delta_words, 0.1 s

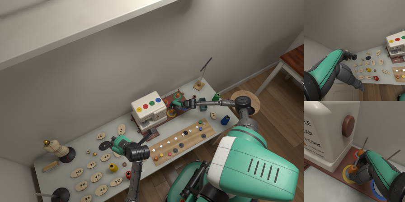R 109 1444 700, -33 91 -24, -56 1 83, 15, tips 14 26 124, 15 67 125, 6 45 62, -10 43 56, -22 41 51. L -145 890 249, 0 100 0, 79 0 -62, 96, tips 15 12 123, 21 -106 124, 4 -106 125, -13 -107 122, -28 -104 102. Base. Camera 1507, -3 88 48, 100 4 0

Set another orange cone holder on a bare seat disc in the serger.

R down 16 near 1 tipaway 0 close 15t502518495i503483495m500500500r500500500l501499501 L right 0 B500500500
